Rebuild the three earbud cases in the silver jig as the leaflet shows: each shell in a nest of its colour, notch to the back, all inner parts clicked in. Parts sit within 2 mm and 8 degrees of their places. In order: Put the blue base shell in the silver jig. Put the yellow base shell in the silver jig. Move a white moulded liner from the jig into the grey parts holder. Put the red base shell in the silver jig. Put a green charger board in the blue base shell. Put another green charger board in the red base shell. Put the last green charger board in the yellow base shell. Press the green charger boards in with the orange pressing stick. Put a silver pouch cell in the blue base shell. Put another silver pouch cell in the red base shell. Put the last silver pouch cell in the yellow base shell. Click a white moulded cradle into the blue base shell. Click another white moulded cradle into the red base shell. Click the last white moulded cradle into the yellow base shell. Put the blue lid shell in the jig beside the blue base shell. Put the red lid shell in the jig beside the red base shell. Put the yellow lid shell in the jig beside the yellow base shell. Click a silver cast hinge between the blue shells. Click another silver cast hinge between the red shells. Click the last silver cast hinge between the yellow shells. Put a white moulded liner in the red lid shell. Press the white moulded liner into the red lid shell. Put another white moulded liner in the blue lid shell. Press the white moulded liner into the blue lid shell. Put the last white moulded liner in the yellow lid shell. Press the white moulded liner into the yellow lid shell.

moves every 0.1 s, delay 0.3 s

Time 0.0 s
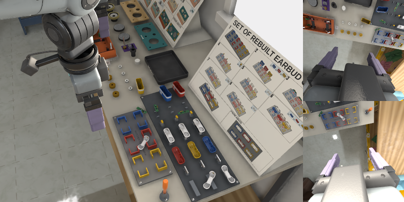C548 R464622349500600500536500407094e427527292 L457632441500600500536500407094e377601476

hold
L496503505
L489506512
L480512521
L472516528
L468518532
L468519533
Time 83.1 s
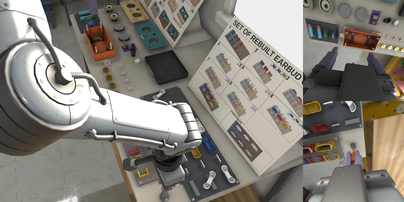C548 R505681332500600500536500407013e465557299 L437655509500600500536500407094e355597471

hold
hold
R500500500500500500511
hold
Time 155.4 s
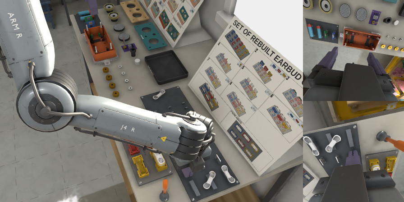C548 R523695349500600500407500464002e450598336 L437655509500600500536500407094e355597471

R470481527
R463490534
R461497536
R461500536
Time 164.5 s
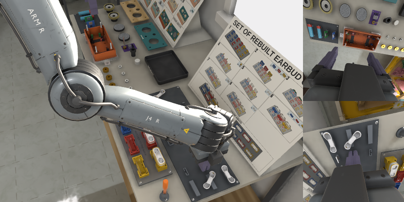C548 R535695354500600500407500464002e462597341 L437655509500600500536500407094e355597471

R474476509e472506496
R460482514e461508499
R451491518
R448497519
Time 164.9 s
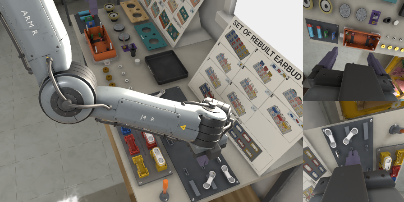C548 R532687355501600500407500464002e459598340 L437655509500600500536500407094e355597471

R448500519
R448501519
R450501518
R453502517e464488486
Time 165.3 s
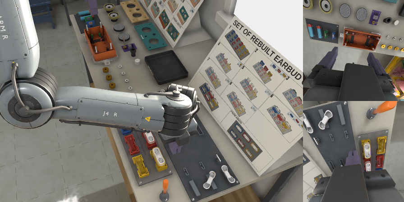C548 R511683363500600500407500464002e439601340 L437655509500600500536500407094e355597471

R463505514
R474508509
R485512506
R492514503
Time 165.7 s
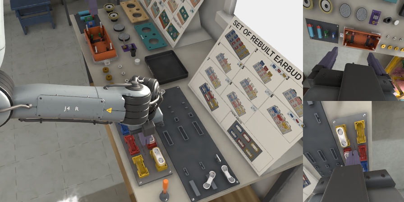C548 R489684370500600499407500464002e421598336 L437655509500600500536500407094e355597471

R497509501
R499503500
hold
hold
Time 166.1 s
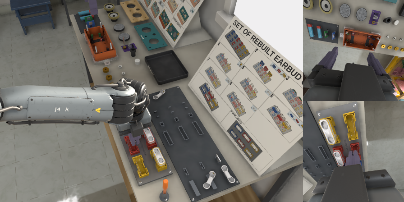C548 R483689372500600500407500464002e418595332 L437655509500600500536500407094e355597471

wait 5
R501501500
R501503500
R501504501
R500503500
R499502500
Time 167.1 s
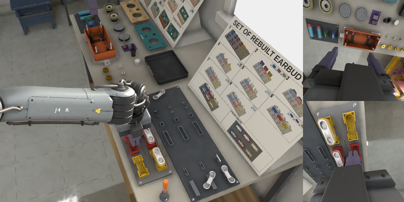C548 R483690372500600500407500464002e418595332 L437655509500600500536500407094e355597471

R498501499
hold
hold
R500501500
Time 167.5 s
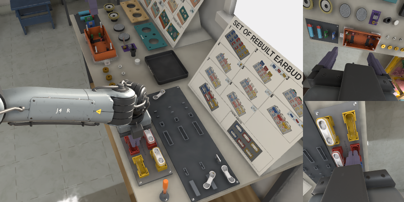C548 R483691373500600500407500464002e419595332 L437655509500600500536500407094e355597471

R500502500
R500502500
hold
hold
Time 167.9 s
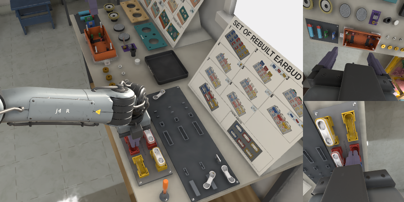C548 R483692372500600500407500464002e419595331 L437655509500600500536500407094e355597471

hold
hold
R500502500
R500503500
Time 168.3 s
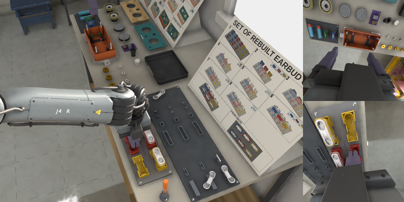C548 R483692372500600500407500464002e419595331 L437655509500600500536500407094e355597471

R500504500
R499504500
R499504500
hold
hold
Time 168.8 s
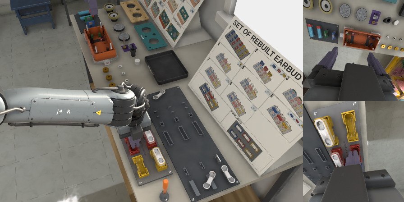C548 R483693372500600500407500464002e419595331 L437655509500600500536500407094e355597471

R499501500
R499499500500500500510
hold
hold
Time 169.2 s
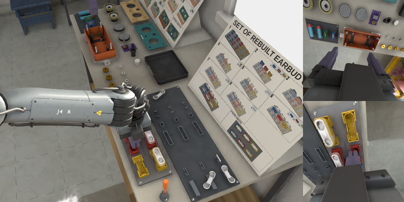C548 R483693372500600500407500464002e419595331 L437655509500600500536500407094e355597471

hold
hold
hold
hold
